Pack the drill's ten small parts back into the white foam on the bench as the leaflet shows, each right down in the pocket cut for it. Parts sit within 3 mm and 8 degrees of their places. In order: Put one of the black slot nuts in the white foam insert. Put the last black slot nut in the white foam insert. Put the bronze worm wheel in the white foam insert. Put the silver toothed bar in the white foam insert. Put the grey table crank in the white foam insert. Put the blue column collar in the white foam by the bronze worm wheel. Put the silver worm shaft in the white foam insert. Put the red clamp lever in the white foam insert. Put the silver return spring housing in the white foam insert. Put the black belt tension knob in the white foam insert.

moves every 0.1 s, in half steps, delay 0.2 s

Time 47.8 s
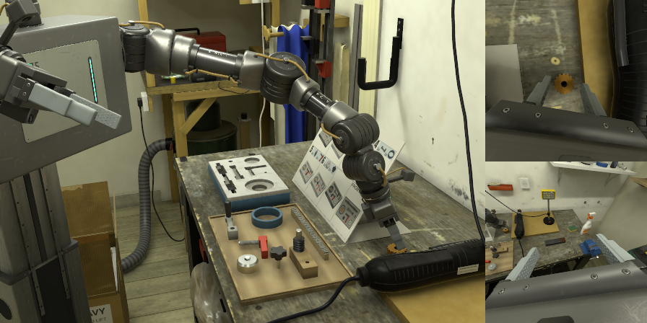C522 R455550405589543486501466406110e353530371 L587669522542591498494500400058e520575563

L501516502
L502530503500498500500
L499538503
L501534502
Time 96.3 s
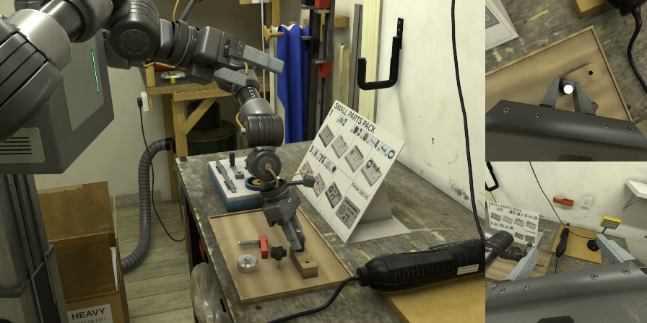C522 R505550461584543533549466420110e435530380 L527668521537591484460500408027e492573585

L491404530498490501500
L483422547497486502500
L478454568494478502500
L475480584494472502500e497484574
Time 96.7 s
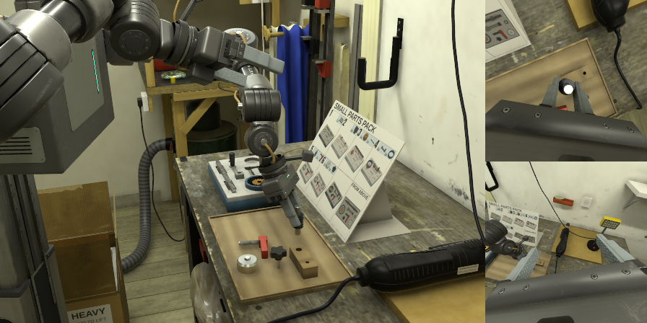C522 R505550460584543533549466420110e435530380 L526651524538591484463499407027e493562590

L469498600493468504500e492494585
L466500612492466506500e484494595
L464500615492464506500
L464498615492462506500
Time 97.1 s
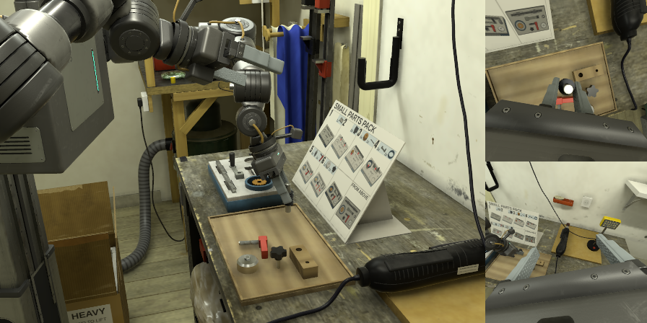C522 R505550461584543533549466420110e435530380 L521645539539591487481495402027e493557605

L463500614492462506500
L463500614493462504500
L463500614494462506500
L463500614495462503500e454490586
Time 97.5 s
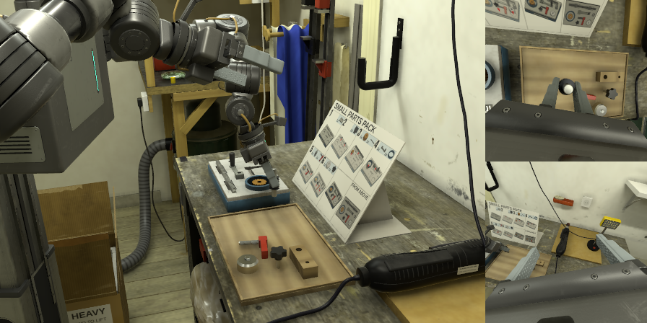C522 R505550461584543533549466420110e435529380 L514645563539592491507488401027e487557625

L464500615497460502500
L464500615497460502500
L464498615497460502500
L463500614497460499500
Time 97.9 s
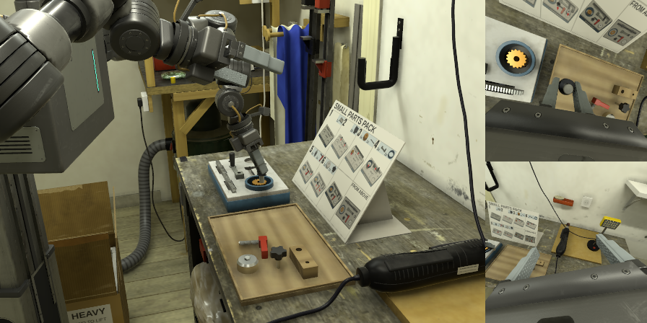C522 R505550461584543533549466420110e435529379 L506645586538592498534485407027e478556643

L465500613499460498500
L463500614500460500500e427494568
L463498614502460499500e427492563
L463498614502458499500e424492556
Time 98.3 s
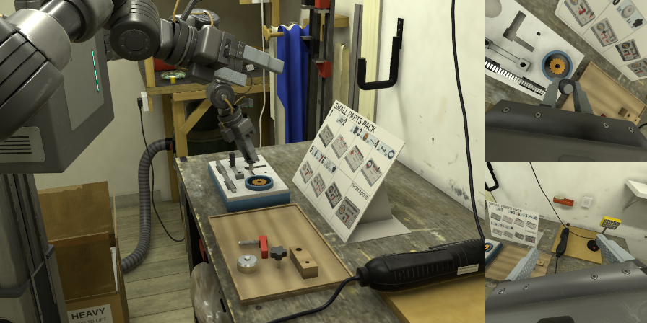C522 R505550461584543533549466420110e435529379 L499646610537593507559483421027e463557660

L464500615502458499500
L466498612503458498500
L465498610504458499500
L466500607506460498500
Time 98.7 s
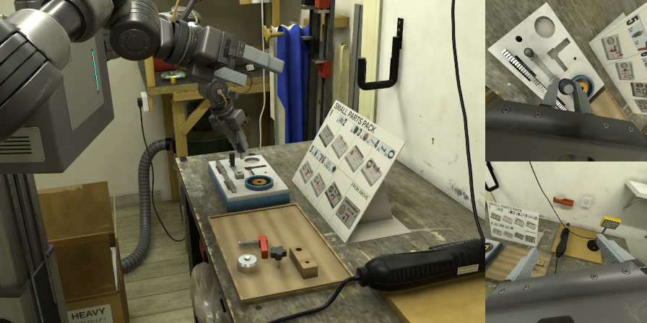C522 R505550461584543533549466420110e435529380 L491646636533592519581482444027e443555674

L470506595506466498500
L474514580507470500500
L481532561506476501500
L487550545504482499500
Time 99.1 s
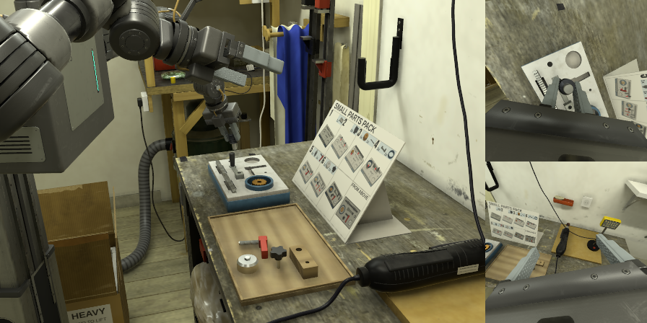C522 R505550461584543533549466420110e435529380 L485646654528591529592483464027e433556678

L492558527504490499500
L496554512502496499500
L498536504
L497516499e506498498
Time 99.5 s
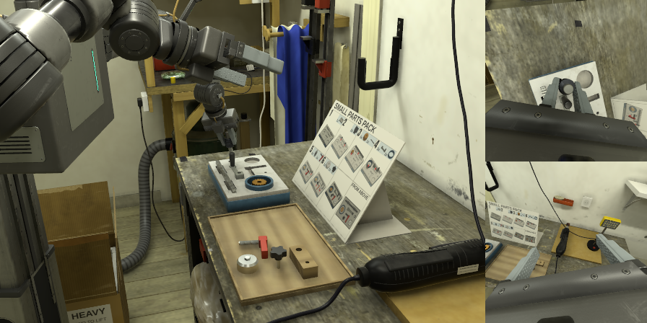C522 R505550461584543533549466420110e435529380 L482655664524590536596484476027e432559679

L499502498500500500500e508494497
L501498497e507498496
hold
hold
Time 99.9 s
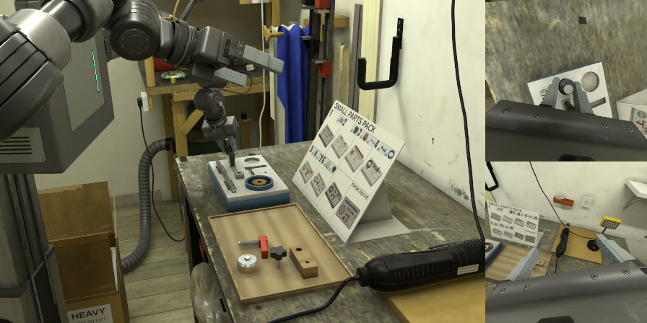C522 R505550461584543533549466420110e435530380 L482660665524590536596484477027e433560678

hold
hold
hold
L497500499
L496500498
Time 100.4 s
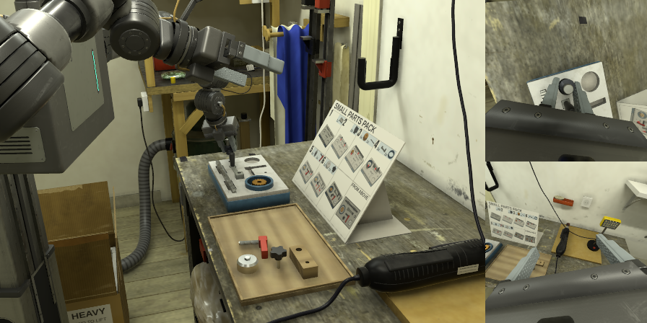C522 R505550461584543533549466420110e435529380 L482660665523590536596484477027e433560678

L496502498
L497504499
L498506501
L496506501
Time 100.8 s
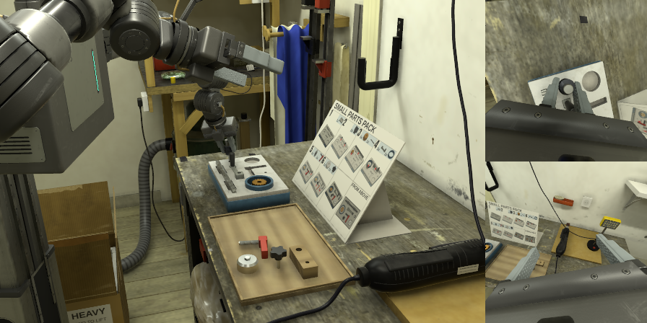C522 R505550461584543533549466420110e435529380 L481661665524590536596484477027e433560678

L496504501499502503500
L497504499502502506500
L502504499502500511500
L503508498503500512500
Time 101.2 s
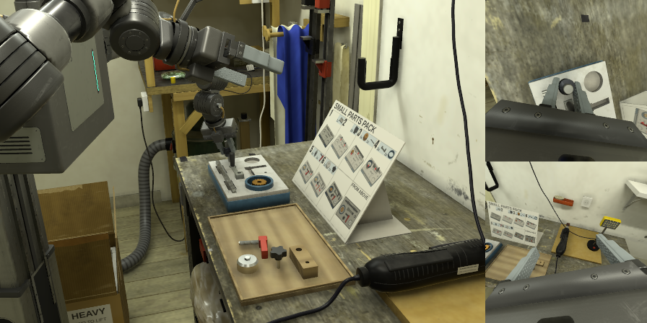C522 R505550461584543533549466420110e435529380 L481662665522591536596486476027e434560678

L503508498504500514500
L504508499504500514500
L503508498503500512500
L502510499503500508500
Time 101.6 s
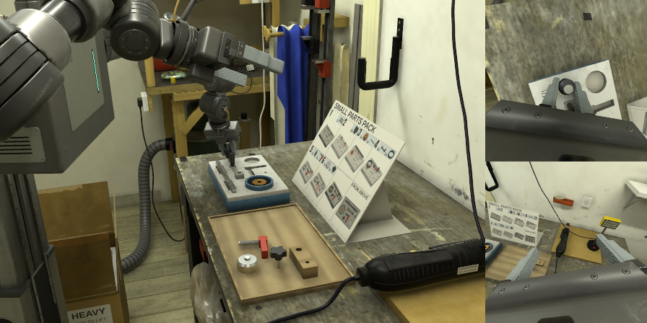C522 R505550461584543533549466420110e435529380 L481664665515591538597494476027e439561676

L500510500
L500510500
L500510500
hold
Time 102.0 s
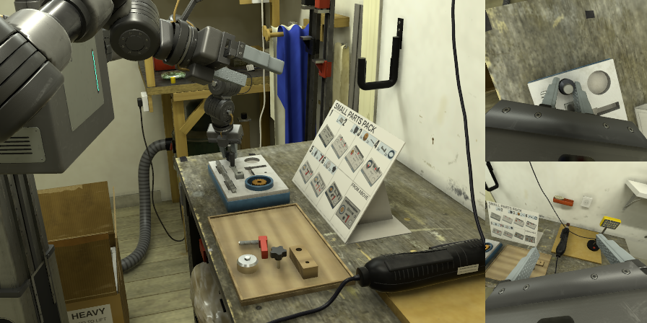C522 R505550461584543533549466420110e435529380 L482666665511591539597499476027e444563673

hold
hold
L500502500498498501514
L500502500498498501510
hold
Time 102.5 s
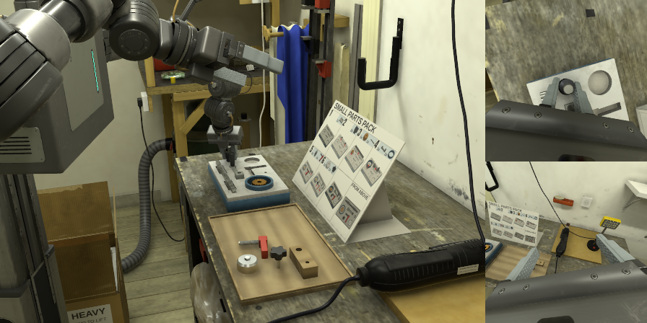C522 R505550461584543533549466420110e435529380 L482667665511591540597499476027e445563673

hold
hold
hold
L500482500
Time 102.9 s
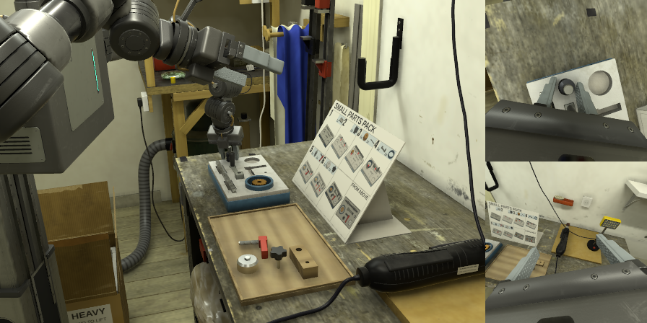C522 R505550461584543533549466420110e435529380 L482667665510592539597500476037e445563673

L500462500500502500500
L501438497
L501428490499506498500
L502446482498512497500
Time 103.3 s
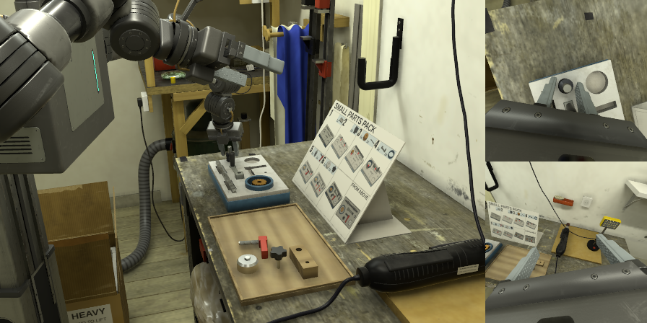C522 R505550461584543533549466420110e435529380 L482660664510592539597499475037e443560674

L504472473498518497497
L506492462498526497507
L509498453495532496500
L510500443495536496500
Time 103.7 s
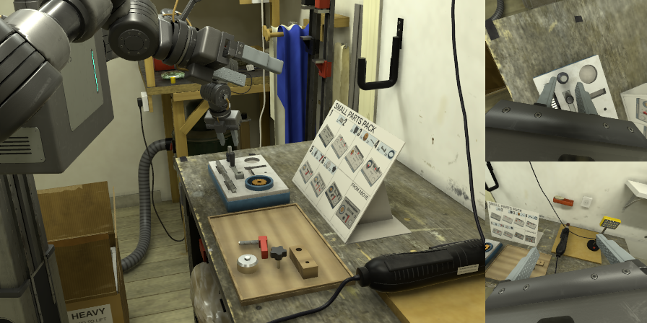C522 R505550461584543533549466420110e435529380 L483653659517592536593497464034e440558676

L509500438495540496500e503496498
L510500436496542498500
L511500435497542499500
L510500433500540500500
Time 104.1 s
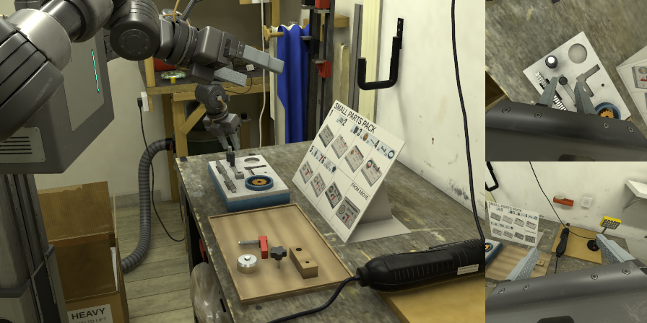C522 R505550461584543533549466420110e435530380 L485653647528592527580493440034e441557675

L512500432501540502500
L511500435502540503500
L511500435502538503500
L510500433504538502500
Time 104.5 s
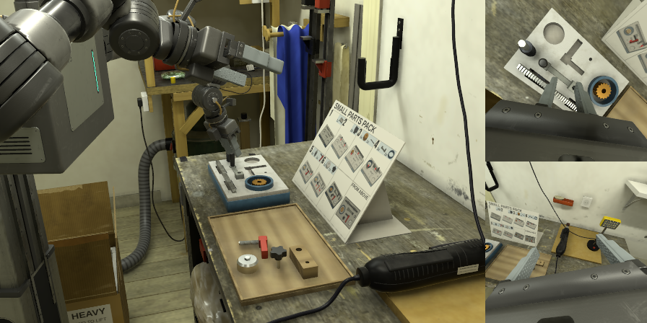C522 R505550461584543533549466420110e435529380 L487653634533592519560495420034e447559672

L511500435504538502500
L511500435504538502500
L510500433504538502500e547498462
L510500433506538501500
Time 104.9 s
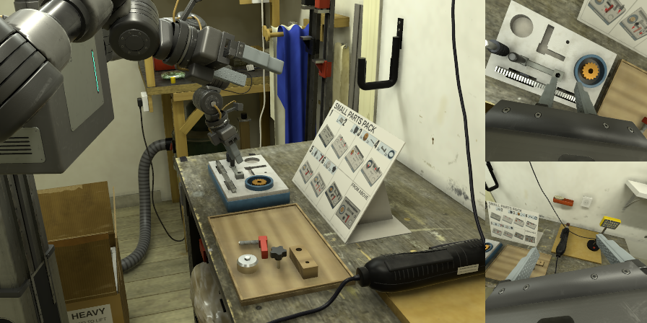C522 R505550461584543533549466420110e435529380 L489653622536593513540498408034e453560668

L510500433507538503500
L510500433507538503500
L510500433507538500500
L510500436507538500500
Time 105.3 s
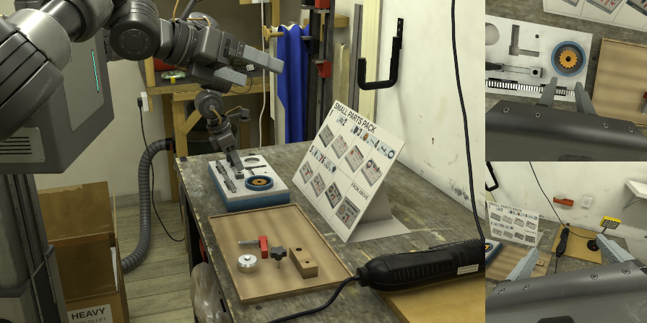C522 R505550461584543533548466420110e435529380 L491653608537593507514502401034e463560660

L510500436507538500500
L511498435506538501500
L511500435506536501500
L512500432507538500500
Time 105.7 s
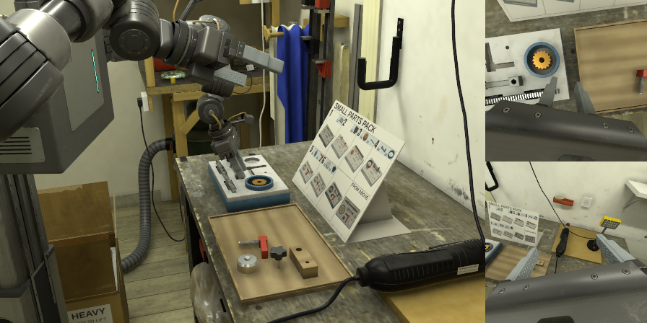C522 R505550461584543533549466420110e435529380 L494653594538593501484508402034e474562648

L510500433507538500500e535498448
L511498435506538498500e530496456
L511498435504538499500
L509500434504538499500
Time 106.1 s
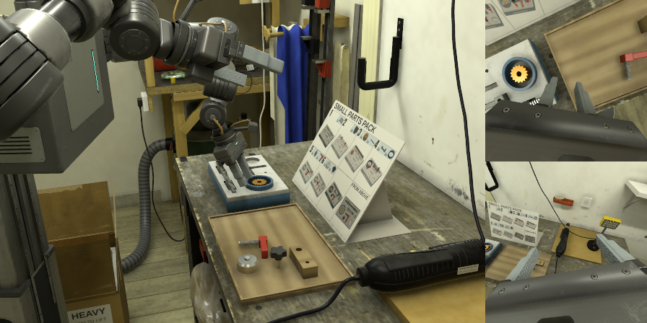C522 R505550461584543533549466420110e435529380 L496653581537593497461512409034e479562640

L509500434504540499500
L511500435503540501500
L511500435501540502500
L511498435500540500500
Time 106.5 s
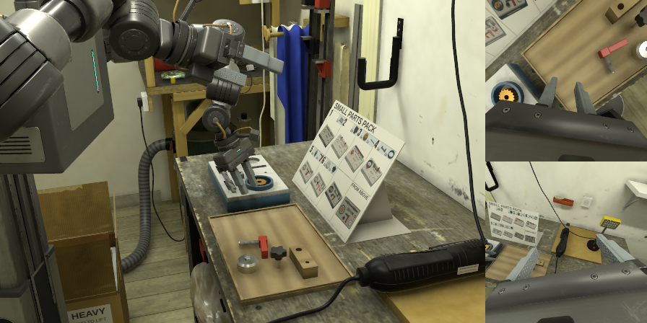C522 R505550461584543533549466420110e435529380 L498653568536593490438515423034e484563631

L510500436498540501500
L510500436497540502500
L510500436495542503500e507502478
L509498438495542503500
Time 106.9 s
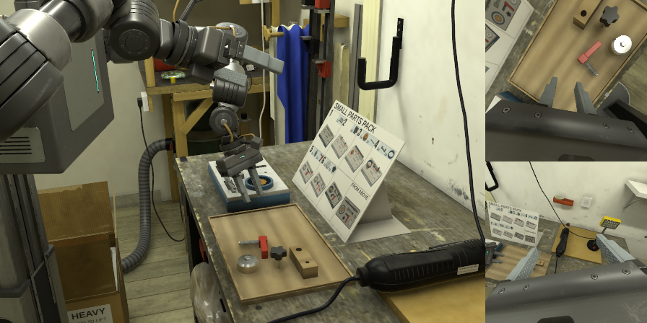C522 R505550461584543533549466420110e435529380 L501653555530593480419515444034e486564626

L510500440494540506500
L510506443492538510500
L509518446492538510500
L508538454492534510500
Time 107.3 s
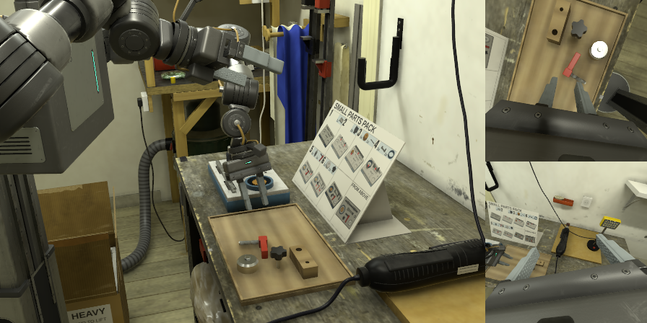C522 R505550461584543533549466420110e435529380 L503654540518593469404509472034e488565619

L506556462492530510500
L504562473493522507500
L502554482496514505500
L501536490
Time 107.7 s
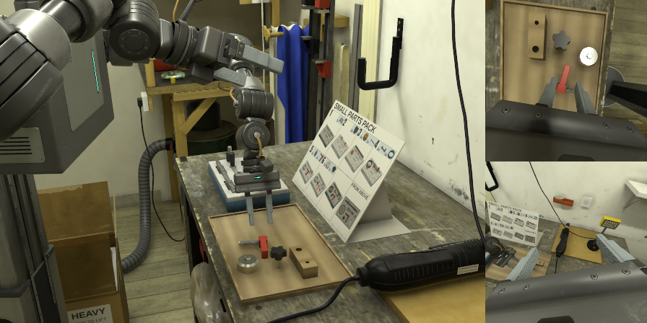C522 R505550461584543533548466420110e435529380 L504662533505593462400502491034e489570615

L501516497498502501500
hold
hold
L500500500
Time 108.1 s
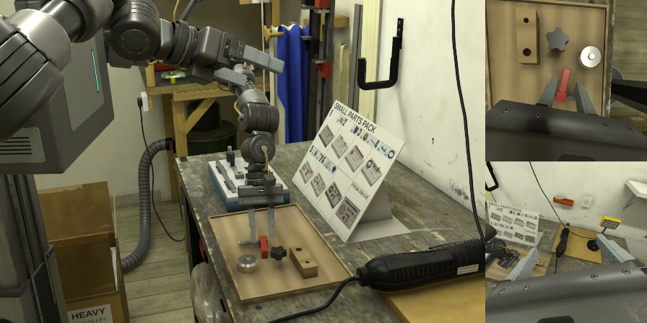C522 R505550461584543533549466420110e435529380 L505668531501592461400500496034e489576611

hold
hold
L503510501
L503520501
L503526501499502498500
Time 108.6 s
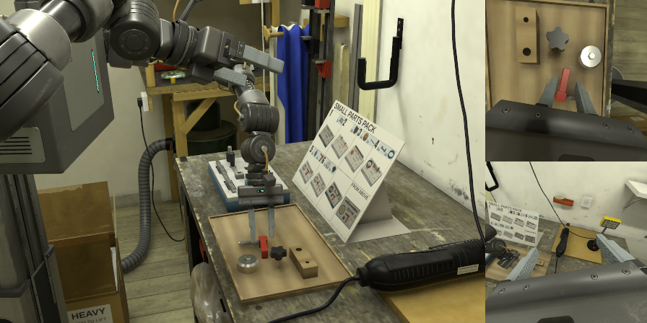C522 R505550461584543533549466420110e435530380 L505668531501592461400500496034e489576611

L503524501
L501520502
L500510500
L499504498
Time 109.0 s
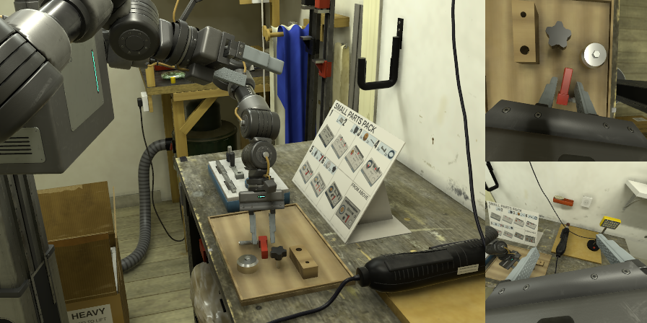C522 R505550461584543533549466420110e435530380 L505673531502592460400500497034e488579611

hold
L500500500500500500466
hold
hold
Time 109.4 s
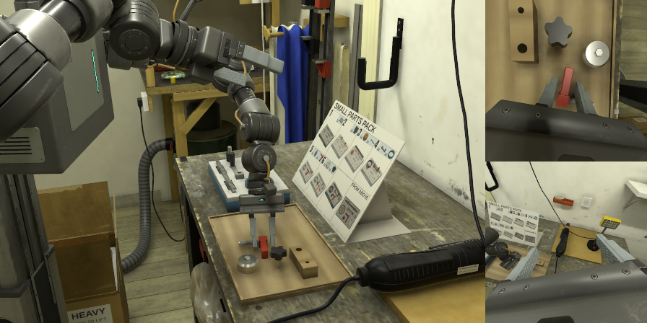C522 R505550461584543533549466420110e435530380 L505675531502592460400500497034e488580610

hold
hold
hold
hold
hold
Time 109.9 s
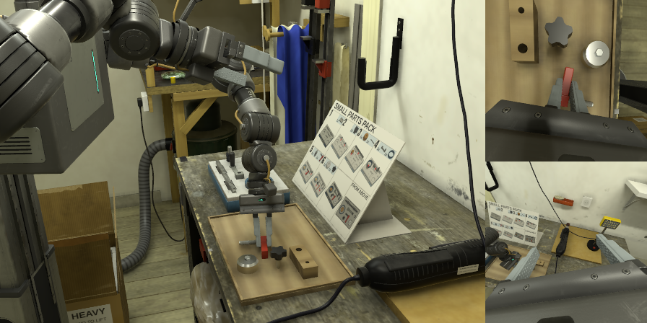C522 R505550461584543533549466420110e435530380 L505675531502592460400500497015e488580610

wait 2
L498482501500498500500
L501460504502496499500
L502432513504492495500
L498420526504486492500e506442530
L498434540507478488500
L498458552510472486500
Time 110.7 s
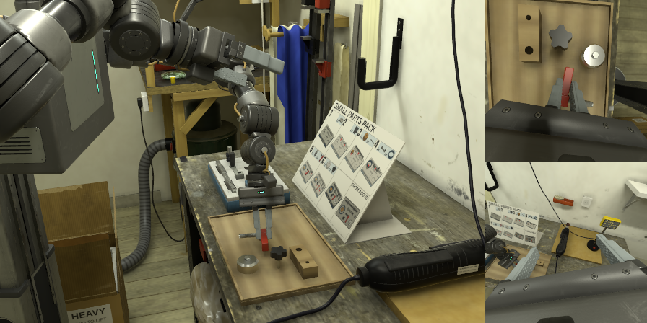C522 R505550461584543533549466420110e435530380 L505667532504592461400502494015e488575613

L498484562511468488500
L500494568511464488500
L500500572509462489500
L501500577508460490500
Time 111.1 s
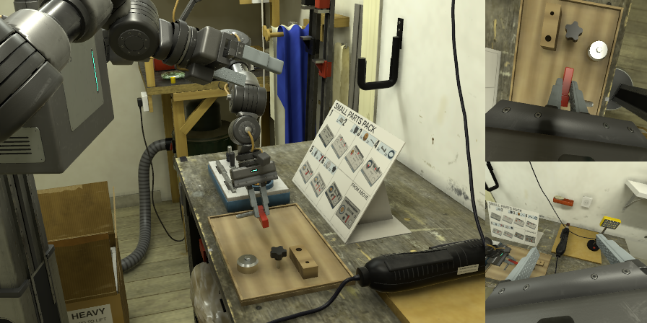C522 R505550461584543533549466420110e435530380 L505658544521593470404513473015e487567622

L500500582507460493500
L498500583507460496500e488490529
L499500588505460497500e486488536
L500500589503460498500e481490539
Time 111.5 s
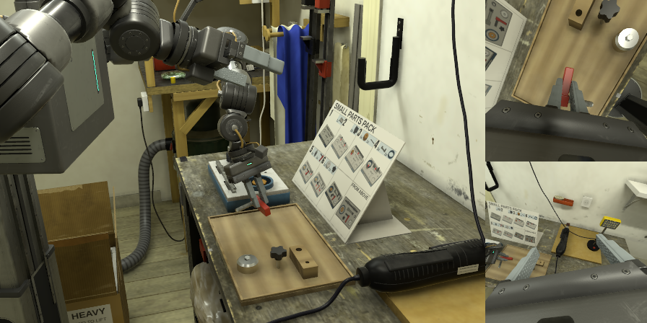C522 R505550461584543533549466420110e435530380 L505658557532593481415520452015e485567627

L499500588500462500500e475492548
L500500589500462500500
L500502589498462501500
L500500589496462501500
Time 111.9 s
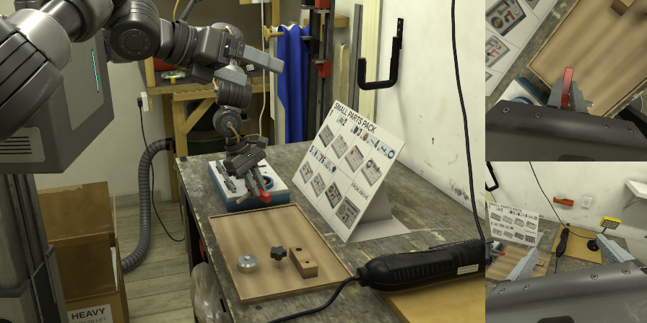C522 R505550461584543533549466420110e435529380 L505658575537593493432522430015e481565636

L500500589494462499500
L498498590494464499500
L500498589493464500500
L500500589493464500500
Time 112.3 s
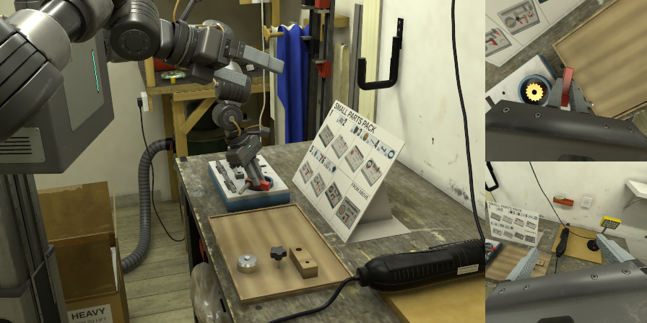C522 R505550461584543533549466420110e435530380 L505658593538593500453520414015e473564648

L499500588492464498500e445488558
L500500589491464497500
L501498588488466496500
L498500590488466496500
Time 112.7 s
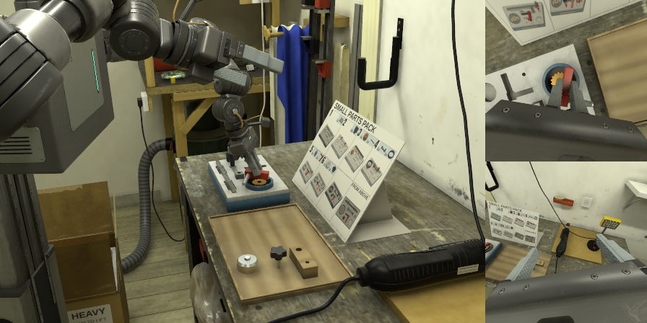C522 R505550461584543533549466420110e435530380 L505658612537593505476515404015e462563660

L497498589487468494500
L499498588487468492500
L501498581487470492500
L500500572488474493500
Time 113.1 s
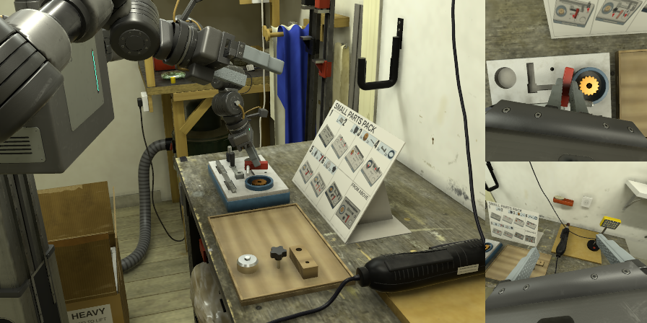C522 R505550461584543533549466420110e435530380 L505658629539592506500507400015e448562671

L500506558491480494500
L498514544494484494500
L500524529496490498500
L501526516497494499500
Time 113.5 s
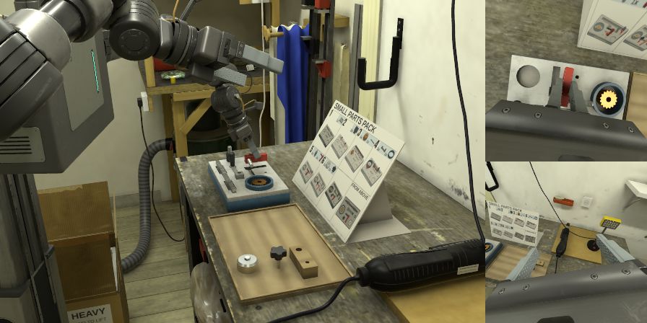C522 R505550461584543533549466420110e435530380 L505658644542591506519498402015e436562677

L500522507
L498512501
hold
L499500498
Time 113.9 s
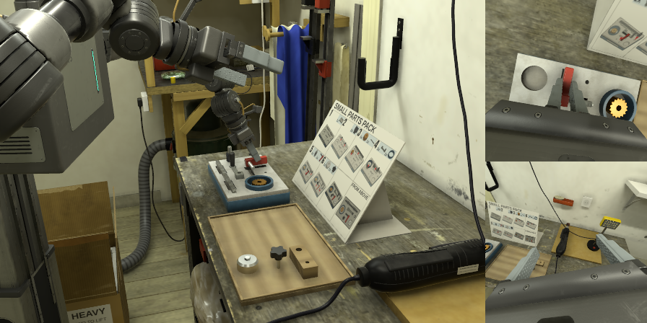C522 R505550461584543533549466420110e435529380 L505663649543590507524496403015e435564677

hold
hold
hold
L500500500
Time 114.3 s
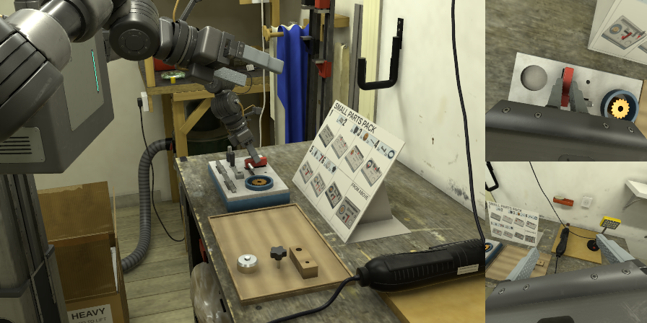C522 R505550461584543533549466420110e435529380 L505664649543590507524496403015e435564677

L498504501501498497500
L497506502
L494506502
L496506501
L497506499501500502500
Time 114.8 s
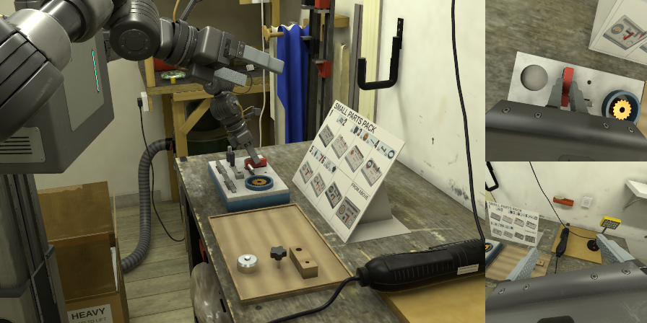C522 R505550461584543533549466420110e435529380 L504665649544590507525496403015e435565677

L500506500502500503500
L502506499503500505500
L502508499503500505500
L502508499503500505500e524496489
